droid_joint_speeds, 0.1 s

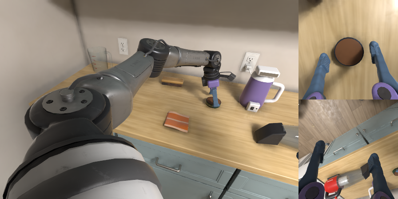R joints 98 2 -83 83 -83 98 -98, 442 57 1106, 0 0 -100, 0 100 0, 100. L joints 85 49 -104 44 -66 62 -46, 639 512 918, 25 -18 -95, -57 -82 1, 93. Torso joints 281. Camera 77 79 1385, 34 72 -60, 90 -43 0

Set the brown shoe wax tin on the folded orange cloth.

[0.00, 0.00, 0.00, -0.01, 0.00, 0.00, 0.00, 0.00, -0.11, -0.06, 0.03, -0.13, 0.04, -0.05, -0.09, 0.07, 0.000]
